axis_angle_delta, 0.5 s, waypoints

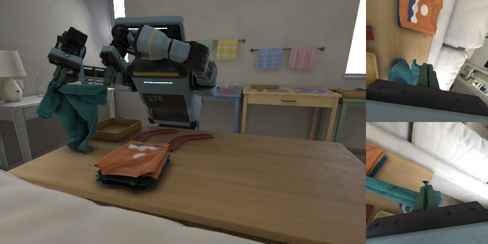R 629 -216 290, 61 0 -80, 50 -78 38, 6. L 586 -20 289, 58 0 -82, 82 0 58, 2. Base. Camera 1242 486 354, -92 -30 -27, -31 95 0

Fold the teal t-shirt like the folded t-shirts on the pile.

right position: -1.3 -1.3 3.6; rotation: -0.48 -0.56 0.67 7.5; gripper: 0.5
left position: 0.5 1.0 3.6; rotation: -0.04 -0.99 0.14 6.1; gripper: 0.2
base: 0.0 0.0 0.0
